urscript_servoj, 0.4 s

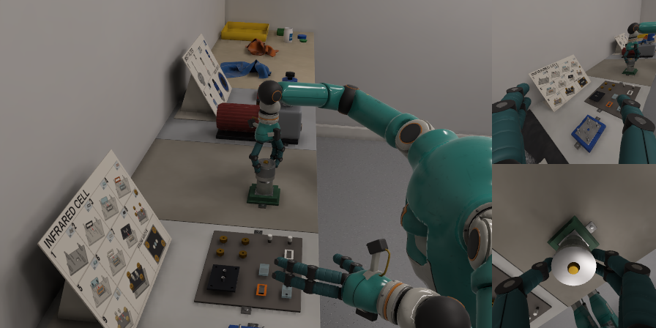R joints 74 89 -30 101 94 -102 169, 490 -396 113, 0 0 -100, -73 -69 0, 53, tips 0 -36 145, 12 34 146, -12 33 146. L joints 34 57 53 113 -69 80 -131, 461 369 313, 65 -75 -16, -75 -59 -29, 126, tips 0 75 145, 12 -74 147, -12 -74 147. Torso joints 361. Base. Camera 604 1105 869, -3 -89 -45, -100 2 3
servoj([1.2869, 1.5480, -0.5198, 1.7673, 1.6362, -1.7794, 2.9579]) # right
rq_move(148) # right
set_thumb([0.000, -0.036, 0.145]) # right
set_index([0.012, 0.034, 0.146]) # right
set_middle([-0.012, 0.033, 0.146]) # right
servoj([0.5870, 1.0028, 0.9329, 1.9706, -1.1957, 1.3995, -2.2777]) # left
rq_move(0) # left
set_thumb([0.000, 0.075, 0.145]) # left
set_index([0.012, -0.074, 0.147]) # left
set_middle([-0.012, -0.074, 0.147]) # left
set_torso([0.361])
set_base([0.000, 0.000, 0.0000])

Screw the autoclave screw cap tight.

servoj([1.2761, 1.5441, -0.5035, 1.7641, 1.6362, -1.7886, 2.5018]) # right
rq_move(130) # right
set_thumb([0.000, -0.041, 0.146]) # right
set_index([0.012, 0.039, 0.147]) # right
set_middle([-0.012, 0.038, 0.146]) # right
